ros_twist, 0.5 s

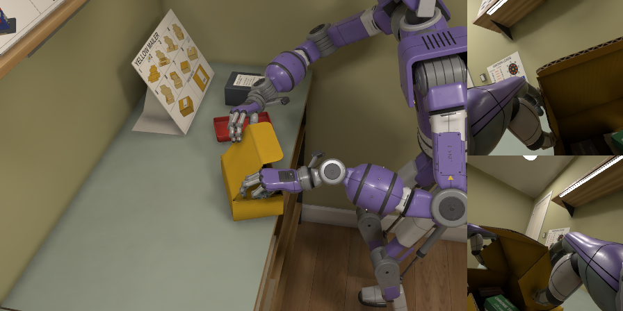R 537 59 945, 16 77 -62, 49 49 72, 41, tips 15 19 125, 24 74 125, 6 75 125, -10 40 66. L 505 258 918, 63 -15 -76, -77 -25 -59, 37, tips 15 -21 124, 24 -73 125, 6 -73 125, -10 -40 66. Base. Camera 481 1386 1921, 5 -79 -61, -100 -3 -4

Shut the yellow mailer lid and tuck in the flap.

right_twist: {linear: {x: 0.000, y: 0.000, z: 0.001}, angular: {x: 0.00, y: 0.00, z: 0.00}}
right_gripper: {position: 0.038}
right_thumb: {thumb_x: 0.000, thumb_y: -0.002, thumb_z: -0.002}
right_index: {index_x: 0.001, index_y: 0.003, index_z: -0.001}
right_middle: {middle_x: 0.000, middle_y: 0.000, middle_z: 0.000}
right_ring: {ring_x: 0.000, ring_y: 0.000, ring_z: 0.000}
left_twist: {linear: {x: -0.054, y: 0.034, z: 0.047}, angular: {x: -0.17, y: 1.01, z: -0.09}}
left_gripper: {position: 0.050}
left_thumb: {thumb_x: -0.001, thumb_y: -0.017, thumb_z: 0.000}
left_index: {index_x: -0.001, index_y: -0.005, index_z: 0.001}
left_middle: {middle_x: 0.000, middle_y: -0.004, middle_z: 0.000}
left_ring: {ring_x: 0.000, ring_y: 0.000, ring_z: 0.000}
cmd_vel: {linear: {x: 0.000, y: 0.000}, angular: {z: 0.000}}
